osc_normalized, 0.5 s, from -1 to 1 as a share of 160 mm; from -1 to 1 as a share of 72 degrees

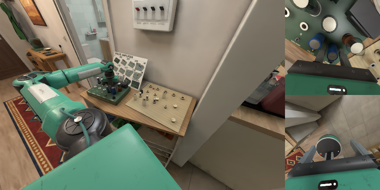R 551 -186 250, 0 0 -100, 0 -100 0, 110. L 305 714 91, 1 0 -100, 84 -54 1, 42. Base. Head 52 40. Camera 106 69 566, 47 60 -64, 79 -62 0

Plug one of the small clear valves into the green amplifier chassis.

[-0.002, -0.002, 0.001, 0.000, 0.000, 0.000, -1.00, -0.004, -0.001, 0.077, 0.000, 0.000, 0.000, 0.30, 0.000, 0.000, 0.000, 0.000, 0.000]
